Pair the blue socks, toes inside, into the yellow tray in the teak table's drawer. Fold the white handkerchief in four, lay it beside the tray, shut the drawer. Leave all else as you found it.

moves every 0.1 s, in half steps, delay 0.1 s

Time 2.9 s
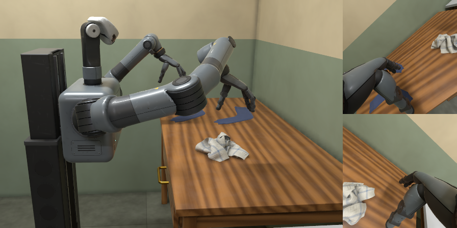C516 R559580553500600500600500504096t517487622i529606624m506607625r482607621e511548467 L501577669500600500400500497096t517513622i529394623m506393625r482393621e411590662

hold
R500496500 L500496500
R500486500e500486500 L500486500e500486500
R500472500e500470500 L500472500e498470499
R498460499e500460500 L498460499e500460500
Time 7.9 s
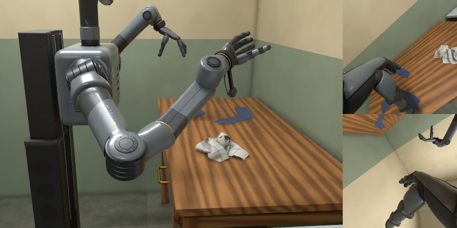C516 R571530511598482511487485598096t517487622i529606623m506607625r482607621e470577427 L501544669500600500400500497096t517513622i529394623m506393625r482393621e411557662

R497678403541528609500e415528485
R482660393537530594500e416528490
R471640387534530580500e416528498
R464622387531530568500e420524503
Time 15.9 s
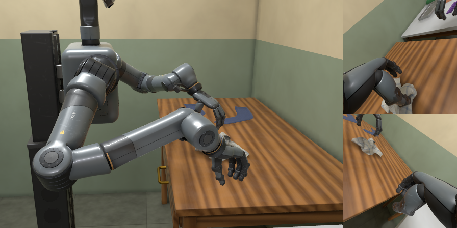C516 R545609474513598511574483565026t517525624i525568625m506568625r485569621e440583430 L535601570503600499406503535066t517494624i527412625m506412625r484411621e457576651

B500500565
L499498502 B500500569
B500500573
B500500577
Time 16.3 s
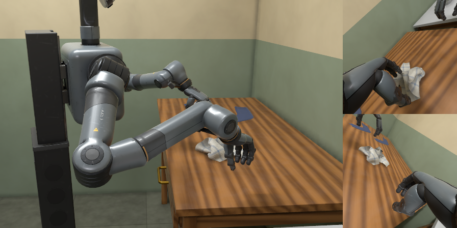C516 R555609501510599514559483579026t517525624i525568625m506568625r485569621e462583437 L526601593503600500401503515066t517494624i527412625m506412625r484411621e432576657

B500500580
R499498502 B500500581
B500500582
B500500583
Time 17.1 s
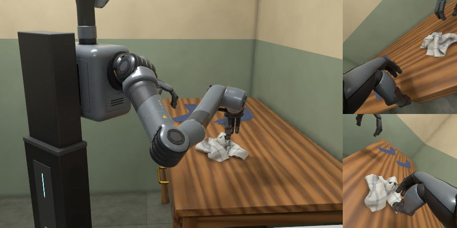C516 R556609571503599517513483598026t517525624i525568625m506568625r485569621e506583470 L486601638502600501406503466066t517494624i527412625m506412625r484411621e373576648

B500500580
B500500578
B500500574
B500500570
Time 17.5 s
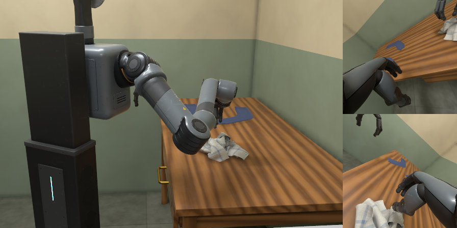C516 R544609603498599517489483598026t517525624i525568625m506568625r485569621e520583493 L460601651502600502417503444066t517494624i527412625m506412625r484411621e348576634

B500500566
B500500562
B500500557
B500500552
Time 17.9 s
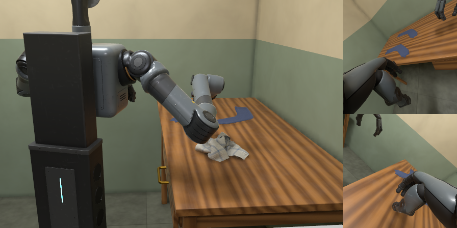C516 R528609627495599516470483594026t517525624i525568625m506568625r485569621e526583513 L437601657502600502430503429066t517494624i527412625m506412625r484411621e331576619

R502500498 B500500547
L502500500 B500500541
B500500535
B500500528
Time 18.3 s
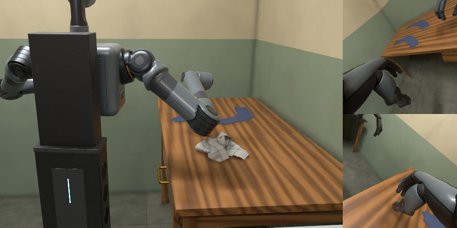C516 R515609641493599516457483589026t517525624i525568625m506568625r485569621e529583528 L420601658502600502441503420066t517494624i527412625m506412625r484411621e322576607

B500500521
B500500515
R502500498 L502500500 B500500509
B501500503
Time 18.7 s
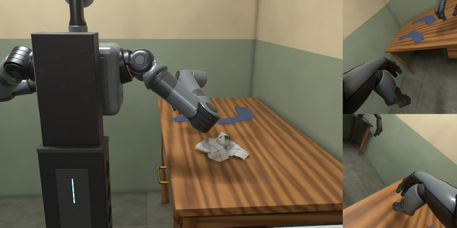C516 R509609647492599515452483586026t517525624i525568625m506568625r485569621e529583533 L413601658501600502446503416066t517494624i527412625m506412625r484411621e318576602

B506500499
B513500499
B521500500
B528500500
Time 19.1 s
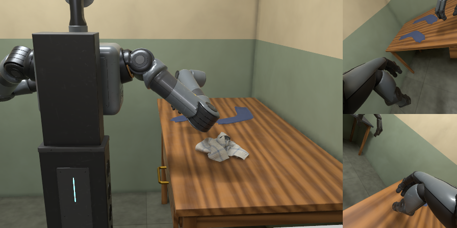C516 R509609650492598516452482586026t517525624i525568625m506568625r485569621e529583538 L413601661501600503446503416066t517494624i527412625m506412625r484411621e318576607

L500502504 B535500500
B542500501
B548500501
B553500501
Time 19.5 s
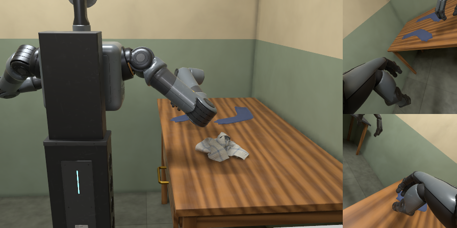C516 R508609667492598515452483586026t517525624i525568625m506568625r485569621e528583556 L412601678501600503446503416066t517494624i527412625m506412625r484411621e317576625

B558500501
B562500501
B565500502
B567500502
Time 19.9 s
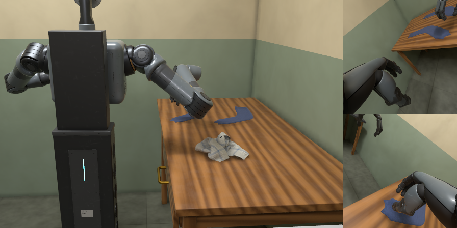C516 R506609694492598515452483586026t517525624i525568625m506568625r485569621e527583584 L411601705501600502446503416066t517494624i527412625m506412625r484411621e316576652

B570500502
B570500501
B570500501
B568500501
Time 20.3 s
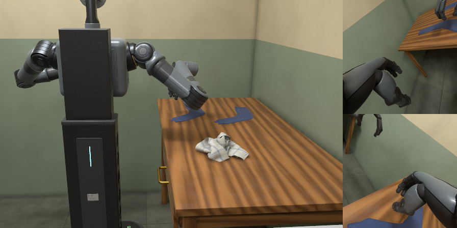C516 R504609725492599515451483586026t517525624i525568625m506568625r485569621e525583615 L409601736501600502447503416066t517494624i527412625m506412625r484411621e314576683

B567500501
B565500501
B561500501
B557500501
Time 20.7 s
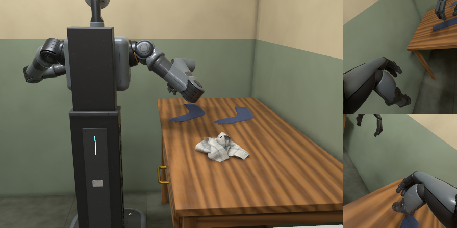C516 R503609755492599515451483585026t517525624i525568625m506568625r485569621e524583644 L407601765501600502447503415066t517494624i527412625m506412625r484411621e313576711

B552500501
B546500501
B540500501
B534500501
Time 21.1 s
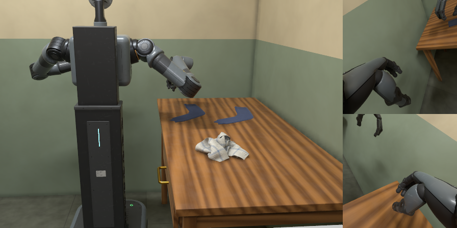C516 R501609778492599515451483585026t517525624i525568625m506568625r485569621e523583666 L405601788501600502447503415066t517494624i527412625m506412625r484411621e311576732

B527500501
B520500500
B512500500
B505500499
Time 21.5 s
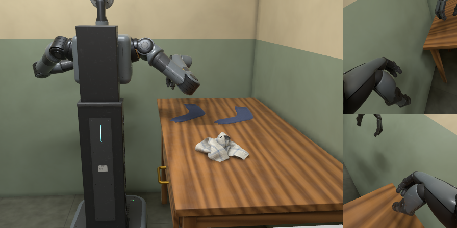C516 R500609789492599515450483585026t517525624i525568625m506568625r485569621e522583675 L404602799501600502447502415066t517494624i527412625m506412625r484411621e311576741

B501500497
B500500492
B501500485
B502500479
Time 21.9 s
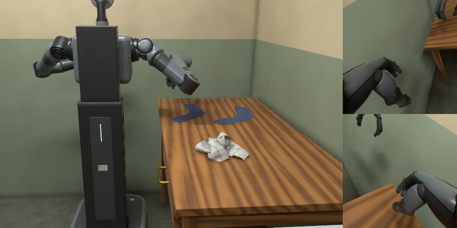C516 R501609788492598515451483585026t517525624i525568625m506568625r485569621e522583675 L405601799501600502447503416066t517494624i527412625m506412625r484411621e311576742

B503500474
R502500498 L502500500 B503500470
B504500465
B504500460
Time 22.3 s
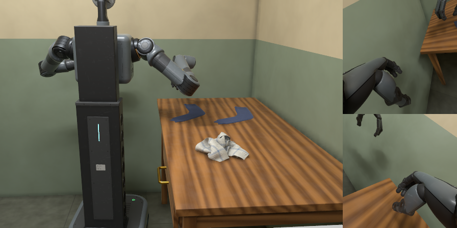C516 R511609781493599516459483590026t517525624i525568625m506568625r485569621e521583665 L416601800502600502439503421066t517494624i527412625m506412625r484411621e318576754

B504500455
B505500451
B506500446
B506500442
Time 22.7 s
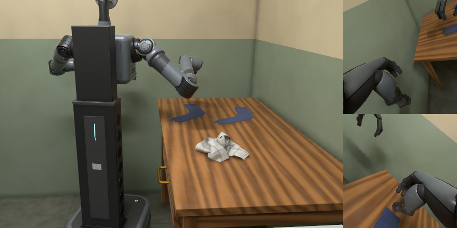C516 R524609768495598517472483594026t517525624i525568625m506568625r485569621e518583651 L433601801502600502429503430066t517494624i527412625m506412625r484411621e331576769

L502500500 B506500438
B507500434
R501500497 B507500430
B507500428
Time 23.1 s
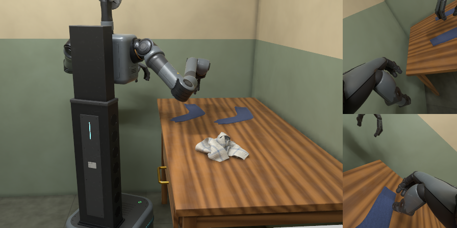C516 R539609748499599517491483598026t517525624i525568625m506568625r485569621e510583633 L457601797502600502416503445066t517494624i527412625m506412625r484411621e351576787

B508500425
B508500422
B508500419
B508500417
